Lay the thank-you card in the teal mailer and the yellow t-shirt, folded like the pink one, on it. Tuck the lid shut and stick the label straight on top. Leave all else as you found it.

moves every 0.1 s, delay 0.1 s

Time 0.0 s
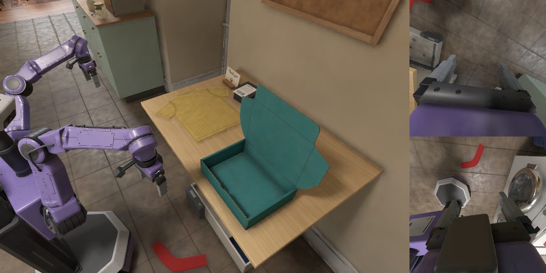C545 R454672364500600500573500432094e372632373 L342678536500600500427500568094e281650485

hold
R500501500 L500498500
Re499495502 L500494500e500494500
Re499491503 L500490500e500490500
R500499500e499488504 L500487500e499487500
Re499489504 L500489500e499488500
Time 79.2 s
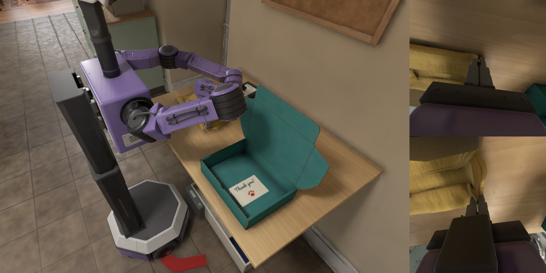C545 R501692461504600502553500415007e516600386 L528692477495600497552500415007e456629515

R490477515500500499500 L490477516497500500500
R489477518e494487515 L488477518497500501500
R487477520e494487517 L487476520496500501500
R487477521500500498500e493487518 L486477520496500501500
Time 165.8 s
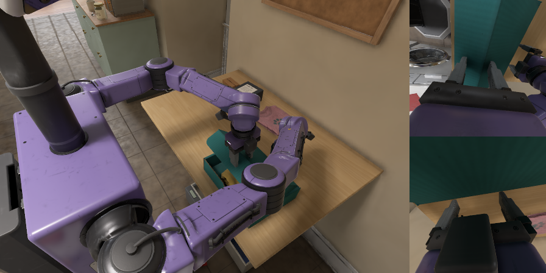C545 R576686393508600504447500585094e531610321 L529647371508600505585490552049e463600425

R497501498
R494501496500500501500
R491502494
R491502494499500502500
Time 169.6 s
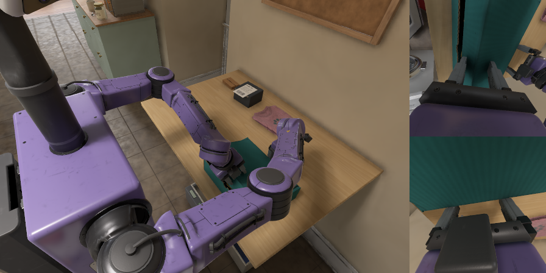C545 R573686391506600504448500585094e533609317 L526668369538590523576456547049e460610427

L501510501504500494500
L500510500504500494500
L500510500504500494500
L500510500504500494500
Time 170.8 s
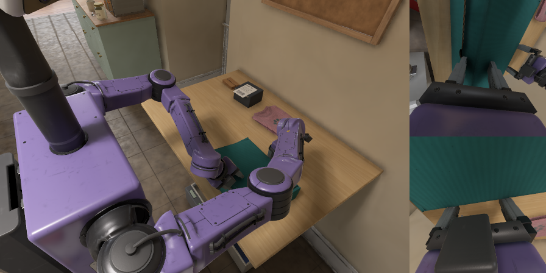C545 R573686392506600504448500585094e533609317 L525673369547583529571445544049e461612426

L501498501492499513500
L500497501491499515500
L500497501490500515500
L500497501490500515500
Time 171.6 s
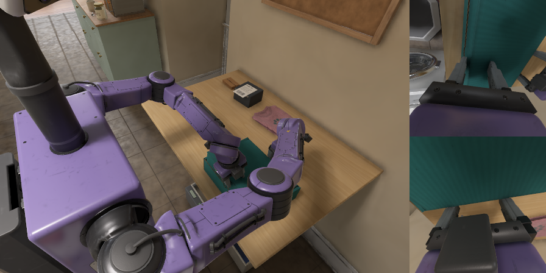C545 R573687392506600504448500585094e533609317 L525672369520597512583477551049e460613426

L500498500490500515500
L501498500491500514487
L503500501493500510500
L505502503496500506480
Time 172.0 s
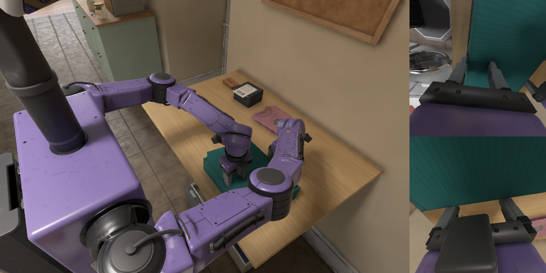C545 R573687391506600504447500585094e533609317 L525671369504600502585496553049e461614425

L505505503
L505509505499500501487
L505513504
L504515504
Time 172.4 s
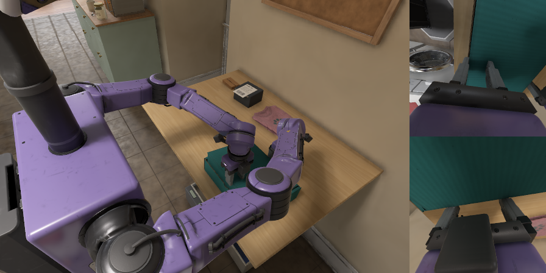C545 R573686391507600504448500585094e533610318 L525671368501600500585499552040e462614424

L504516504
L504516504
L504515504
L504514504500499501500
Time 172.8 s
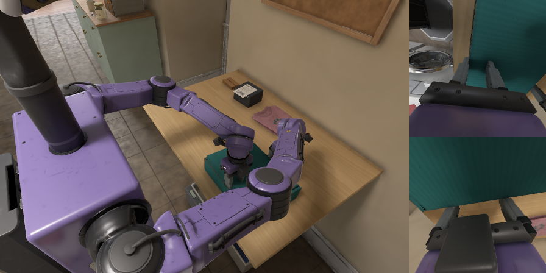C545 R574686391507600504448500585094e533610318 L524675368500600500585500552039e462616423

L506512505
L506509505
L506507505
hold
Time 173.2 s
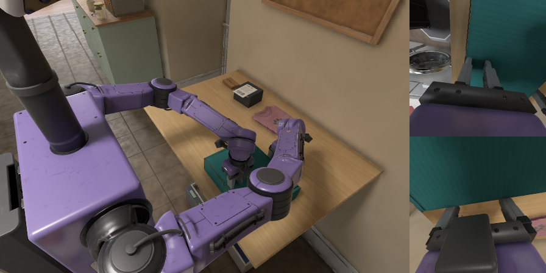C545 R573687392506600504448500585094e533610317 L526679369499600500585501553028e462618423

hold
hold
hold
R502492501 L499489501
R503483502 L498478504
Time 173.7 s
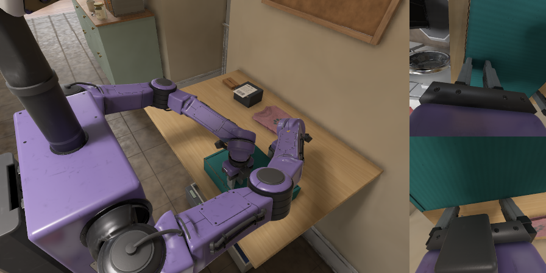C545 R573687391506600503448500585094e533609317 L526679369500600500585500553028e462618423

R504475503 L498470509501503499500
R502473502500500500497 L497470515502506498500
R500474501 L496473520503512496500
R499476500500500500495 L496477525505517495500
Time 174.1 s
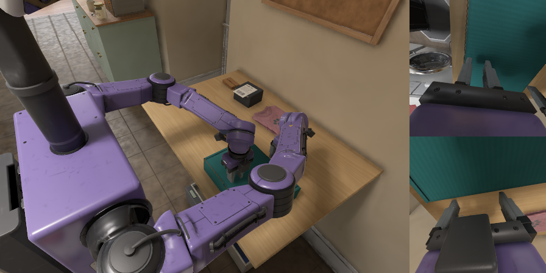C545 R574680392506600504447500585091e533607317 L525671372501600501587498550028e461614425

R497477500499500501500 L496479529506521494500
R497476499499500501497 L496479532507522494500
R495475499 L496480534508523493500
R494474499 L496481535508523493500
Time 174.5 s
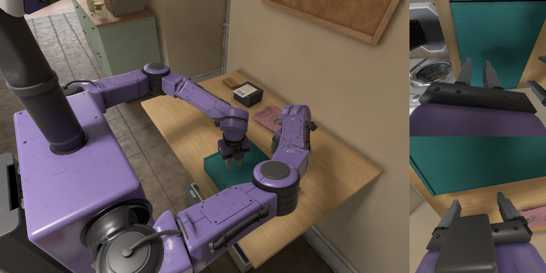C545 R573672392505600503447500585086e534602316 L524664381508599506595490530028e457608432

R492475499500500501500 L496483536509523493500
R492476499 L497486538510522494500
R492479498499500501500 L497489540513520494500
R492481498499500501500 L497491543515518494500
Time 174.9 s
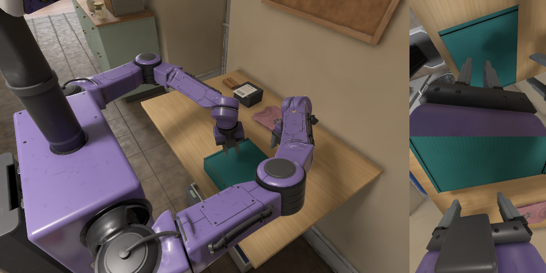C545 R571665392505600503447500585086e536598314 L523659392518598512598481505028e450602439

R491483498 L497493544516518494500
R492483498499500501500 L498494545516518494500
R491483498 L498495545517518494500
R491483498499500502500 L499496545517517493500
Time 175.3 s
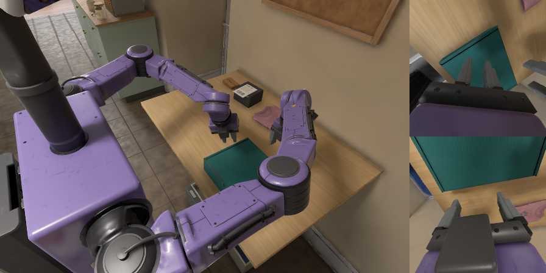C545 R569659391504600502447500585086e536594313 L522657406528593524595476482028e442598444

R490483499 L499496545517517493500
R490483499 L499496544517517493500
R489483499 L498496544517517494500
R489483499499500501500 L498496544517518494500
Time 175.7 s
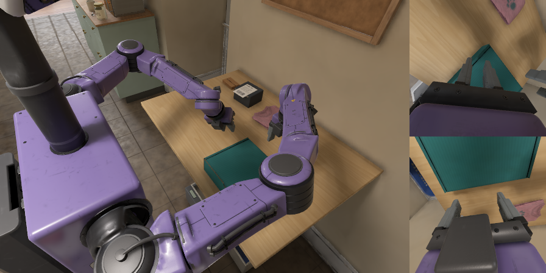C545 R566654391502600501447500585086e536591312 L522656420540585533588474460028e434596448

R489483498 L498495544516518493500
R490484498 L499495544516518493500
R490484498499500501500 L499496543516517493500
R490486498499500502500 L500496542517517494500
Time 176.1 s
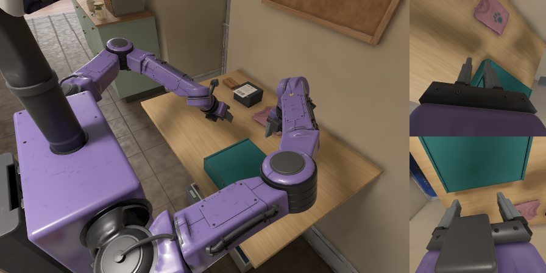C545 R562649391502600501447501585086e537588310 L522655433553576538577477440028e423596452

R491487498 L501497540518516496500
R492489498 L502498538519515498500
R493491498 L503499536520513501500
R494492499 L504500533521511504500
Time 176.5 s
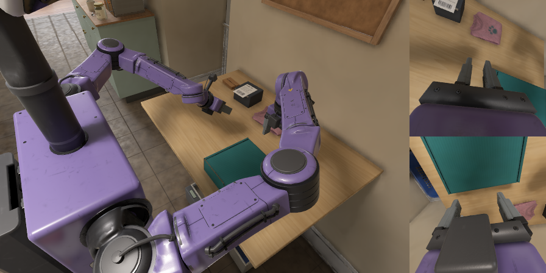C545 R560645390500600500447500585086e536585310 L522654446563565542564487424028e413597454

R495493499 L504501531522509507500
R495494499 L505502529522508508500
R495495499 L506502529522507508500
R495495499 L506502529522508508500
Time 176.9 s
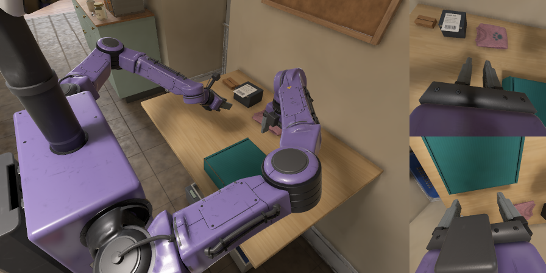C545 R558643390500600500447500585086e537584309 L524654456564559550556509418028e413596454

R496495499 L507501529523508508500
R496495499 L506502529523508508500e507501499
R495496498 L506502529523508508500e507503499
R495496498 L507502528522508508500
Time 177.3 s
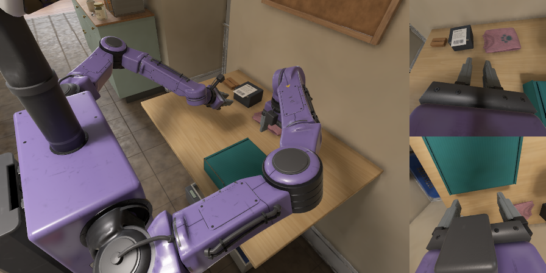C545 R557641389500600500447500585086e537583308 L526655465563551558547534418028e416595454

R495496498 L507502529522507508500
R496495499 L507502528522507508500
R496496499 L507502528523508508500
R496496499 L507502527523508508500
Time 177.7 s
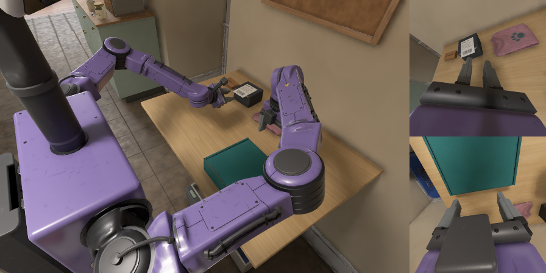C545 R555640389500600500447500585086e537582307 L528655474564542564537556426028e418596453

R495496499 L506501528523508508500
R495496499 L507501527522508508500
R495496499 L507501528522508508500
R495497498 L507501527522508508500
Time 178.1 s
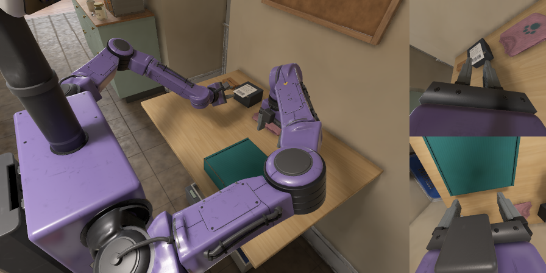C545 R554639389500600500447500585086e537581307 L530656482567532567525575439028e421596453

R495497498 L507502527522508508500
R495497499 L507502526523508508500
R496496499 L507502527523508508500
R496496499 L507501527523508508500
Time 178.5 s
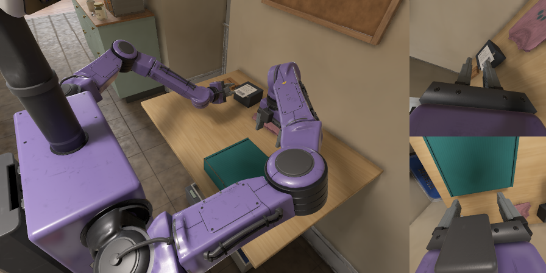C545 R552638388500600500447500585086e537581306 L533657491570522568513590458028e424598452

R496496499e501500498 L507501527522508508500
R495496498e502501498 L507502526522508508500
R495496498 L508502525522508508500
R496496498 L507502524521507508500
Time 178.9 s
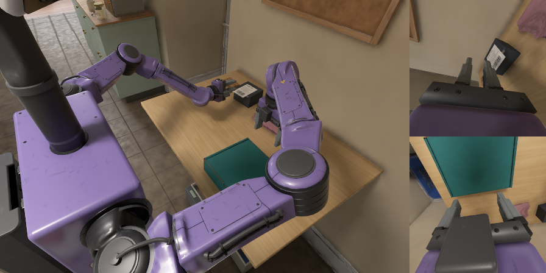C545 R551637388500600500447500585086e537581305 L535657499575512565503598480028e427600451

R497498499 L505501517516505506500
hold
hold
hold
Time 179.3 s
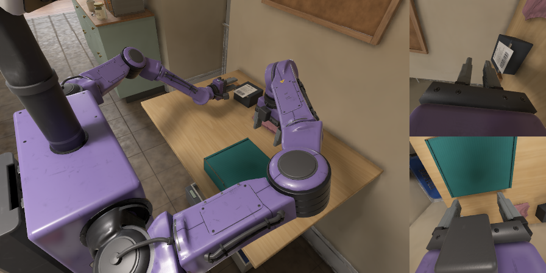C545 R550636388500600500447500585086e537580305 L537657504578506563496600496028e430603450

hold
L501500500
hold
hold
L500500500
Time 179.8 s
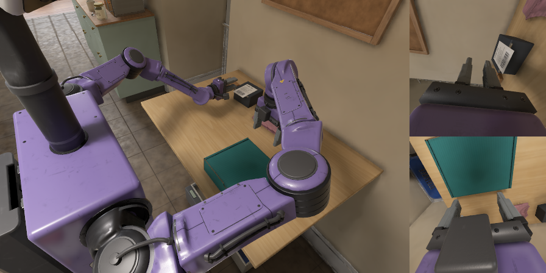C545 R550636388500600500447500585086e537580305 L537658505578505563496600497028e431603450

R500504500e500505500 L499504500e497507501
R500512500e500512500 L499512500e497514501
R500522500e500521500 L499522500e499522500
R500530500e501528500 L500531500e501529499
R500531500e501529500 L501531500e501530499
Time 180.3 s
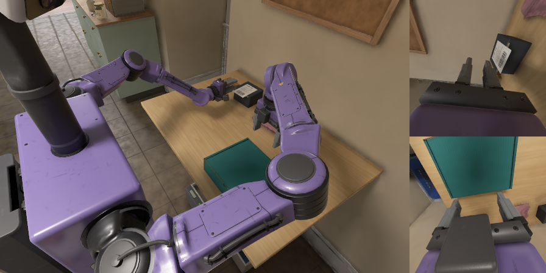C545 R550639388500600500447500585086e537583305 L537660505578505563496600497028e430607450

R500529500e500528500 L500529500e501528500
R500528500e500528500 L500528500e500528500
R499528499e500528500 L499528500e500528500
R500528499e500528500 L500528500e500529500
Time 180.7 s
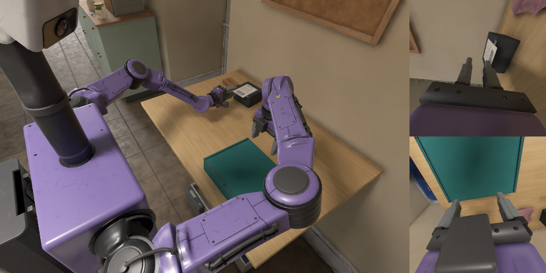C545 R550648388500600500447500585086e537592305 L537670505578505563496600497028e431616450

R500525500e499527500 L500524500e498526501
R500517500e499521500 L500517500e497519501
R500509500
hold
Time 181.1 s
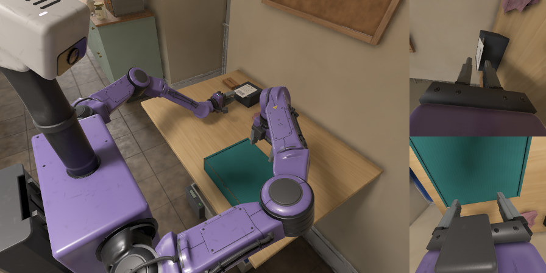C545 R550656388500600500447500585086e537601305 L537678505578506563496600497028e430624450

hold
hold
hold
L505502504501501499497
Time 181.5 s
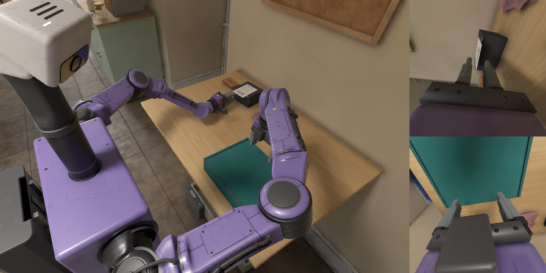C545 R550657388500600500447500585086e537602305 L537679505578505563496600497028e430625450

L510503508
L514504511502500498496
L515503512501500498496
L515502511
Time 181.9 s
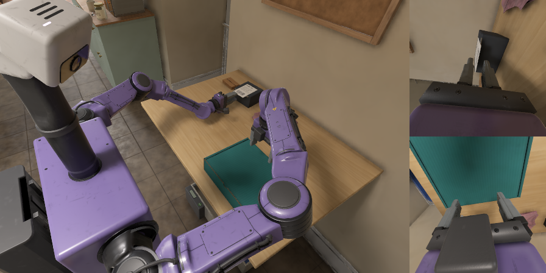C545 R550657388500600500447500585086e537602305 L540679507578504562497600498021e433627449

L514501511501500499497
L513500511
L512500510
L509500507
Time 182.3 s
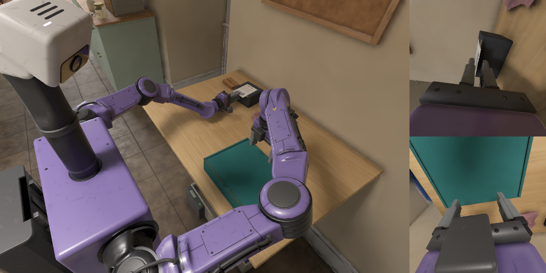C545 R550657388500600500447500585086e537602305 L544680511578502562498600499018e438631445

hold
hold
hold
hold
L500500500500500500482
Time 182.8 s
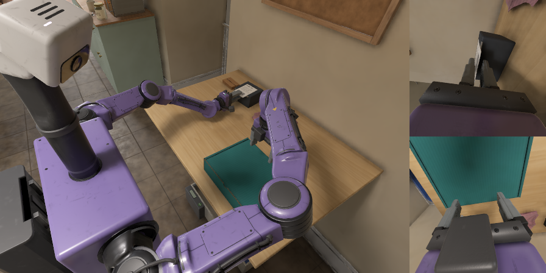C545 R550657388500600500447500585086e537602305 L546680512578502562498600499018e441633443

hold
hold
L500502500500500500500
hold
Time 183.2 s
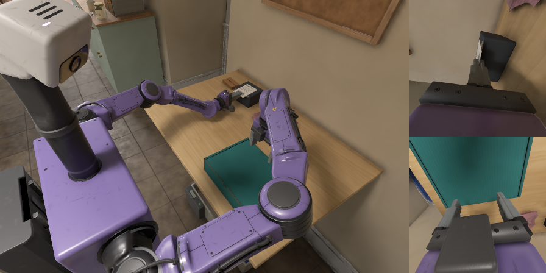C545 R550657388500600500447500585086e537602305 L546679512578502563499600499000e441633443

hold
hold
L499500500499500502500
L498498499498500503500
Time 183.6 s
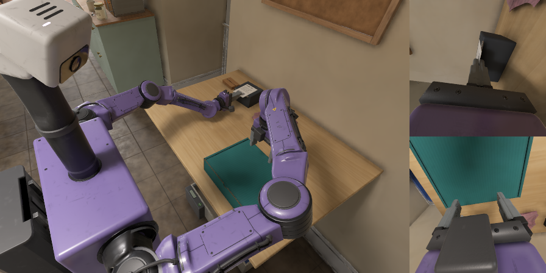C545 R550657388500600500447500585086e537602305 L546679512578501563499600499000e441634443

L497497498497500504500
L496495497497500504500
L495492496497500504500
L494489495496500504500
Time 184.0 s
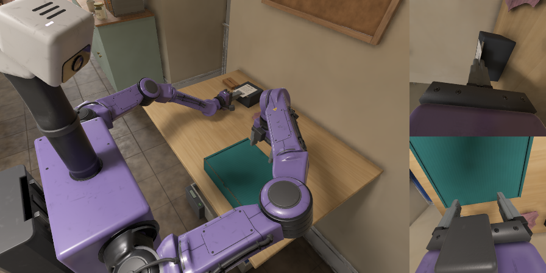C545 R550657388500600500447500585086e537602305 L546679512578505562496600497000e439631445

L494489495496500504500
L494490495
L495493496498500502500
hold
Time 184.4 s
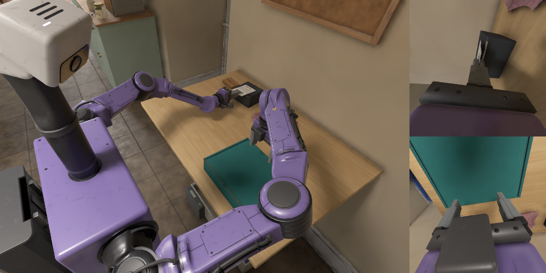C545 R550657388500600500447500585086e537602305 L543676510578511562492599493000e436625447

hold
hold
hold
L495491494501500500500
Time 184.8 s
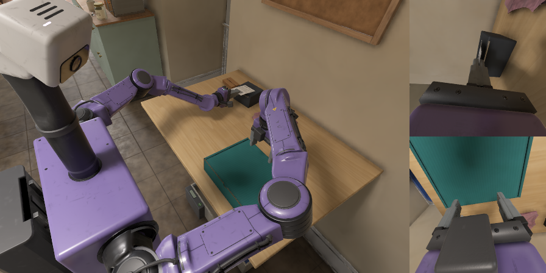C545 R550657388500600500447500585086e537602305 L543675510577512562491599492000e434624448

L490482487502500499500
L486476479502501498500
L485477473502501498500
L486482463501501498500
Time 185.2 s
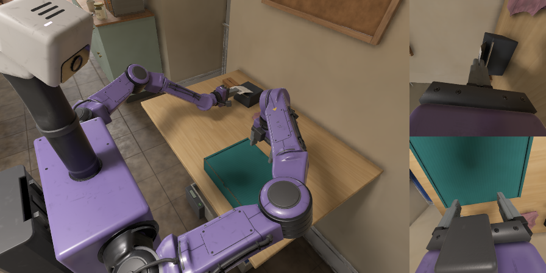C545 R550657388500600500447500585086e537602305 L540670506578510562492599494000e431620450

L487487455501502498500e479486506
L487492448e480489505
L487494444501502499500
L488495441500502499500
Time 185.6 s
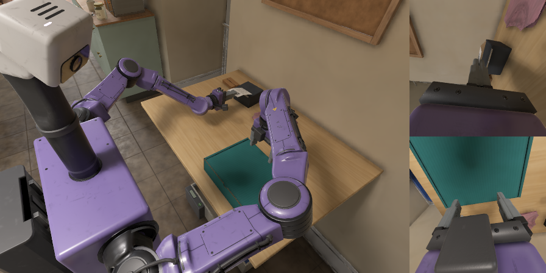C545 R550657388500600500447500585086e537602305 L536666492579509561493600495000e424614452

L488497440
L488498440500502500500
L488499441501502500500
L488499441501502500500
